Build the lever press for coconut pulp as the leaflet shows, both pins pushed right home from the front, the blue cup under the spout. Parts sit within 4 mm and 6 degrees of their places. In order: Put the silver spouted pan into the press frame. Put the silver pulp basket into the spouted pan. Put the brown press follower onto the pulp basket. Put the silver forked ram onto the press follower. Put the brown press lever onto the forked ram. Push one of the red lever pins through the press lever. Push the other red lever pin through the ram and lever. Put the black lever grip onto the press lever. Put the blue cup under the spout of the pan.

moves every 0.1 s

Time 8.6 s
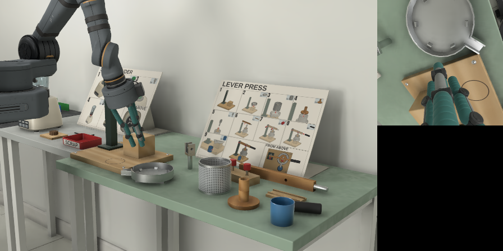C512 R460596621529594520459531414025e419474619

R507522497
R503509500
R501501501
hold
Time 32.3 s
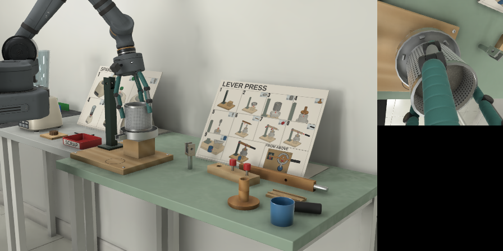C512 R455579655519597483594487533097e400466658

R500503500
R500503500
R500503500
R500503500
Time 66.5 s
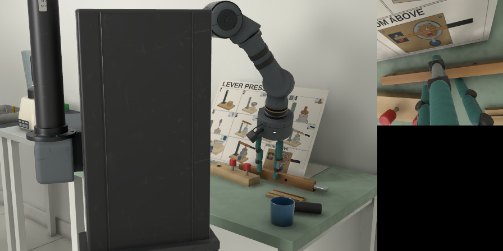C512 R561611601502593536599504485050e520501562

R500509500
hold
hold
R500500500500500500467
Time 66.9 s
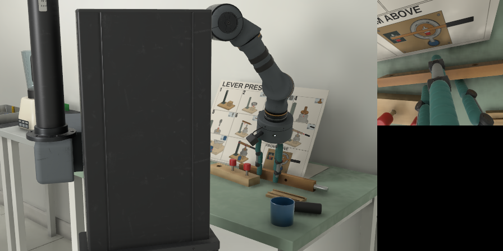C512 R561613601502593536599504485050e520502562

hold
hold
hold
hold
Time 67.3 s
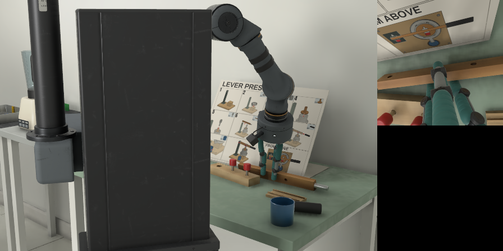C512 R561613601502593536599504485027e520503562

hold
hold
hold
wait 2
R496488501
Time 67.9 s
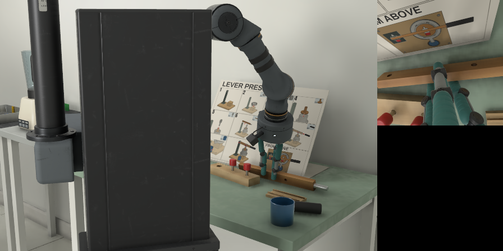C512 R561613601502593536599504485026e520503562

R491475504
R481466510
R472464516
R466464520
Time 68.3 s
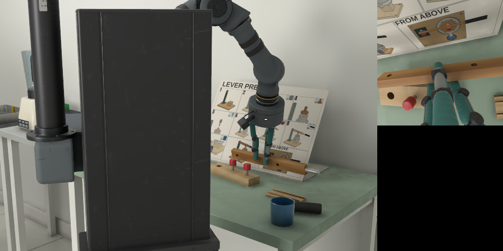C512 R553600605502593537599504484026e511492563

R463465521
R461467521
R461468521500499502500
R460468522
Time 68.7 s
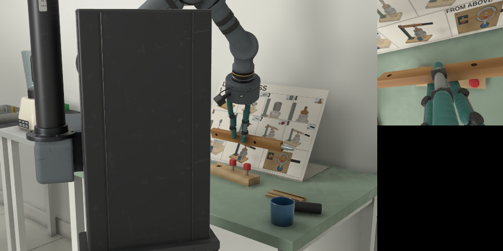C512 R536585614502593536599504484026e496479565

R461469523
R460469523
R460469522
R460469522500500501500
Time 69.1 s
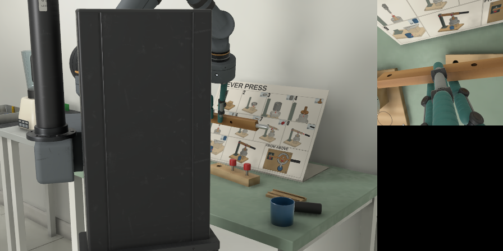C512 R519572623501593536599505485026e481470565

R460470522
R460470522
R460470523501500501500
R460470523
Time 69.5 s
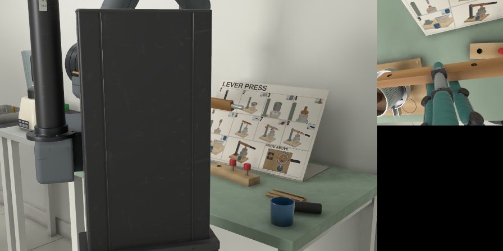C512 R501559632500593536599506484026e467465564

R460470523
R460470522
R460471522
R459472523
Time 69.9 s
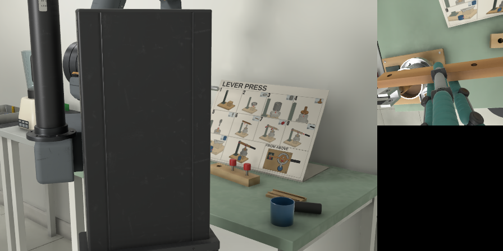C512 R483546641500593536599506484026e458462564

R458473523501499501500
R458474524
R457477524501500501500
R455481525
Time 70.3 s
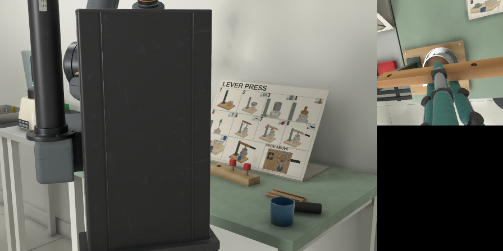C512 R464534651499593536598507484026e451463567

R455487525
R457501524e483513519
R463515521501499501500e483516516
R476523513
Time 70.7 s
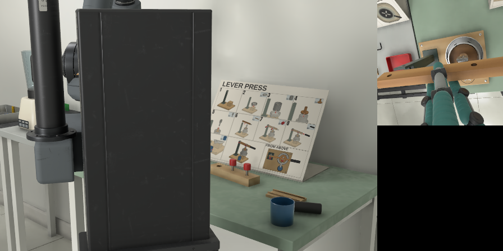C512 R446534661499593536598507484026e444468576

R490523505
R499514501
hold
R501500499
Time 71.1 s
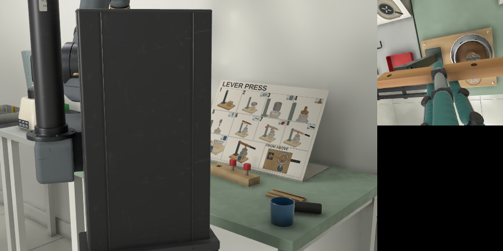C512 R443541662498593537599508485026e442470576

hold
R500500500
R500502499
R501504499
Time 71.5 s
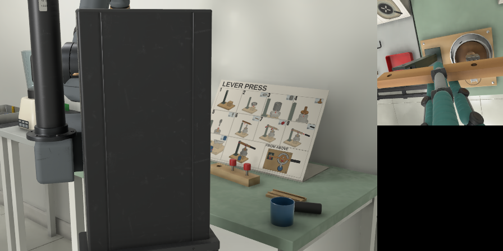C512 R443542662498593537599508485026e442470576

R501505499
R501505499
R500505499
R499505499
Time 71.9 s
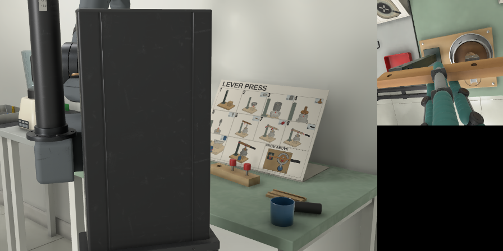C512 R443544662498593537599508485026e442471576

R498503498
R498501497499500501500
R500501499496500504500
R501503501492500507500
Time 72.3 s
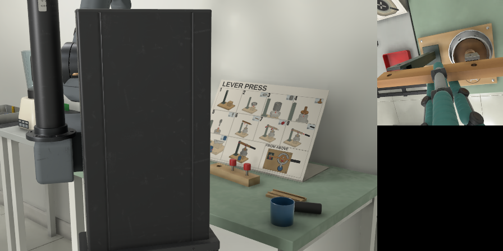C512 R443545661495594533598511484026e442471577

R502505502491499508500
R501505502492499507500
R501503502493500507500
R501503502494500506500
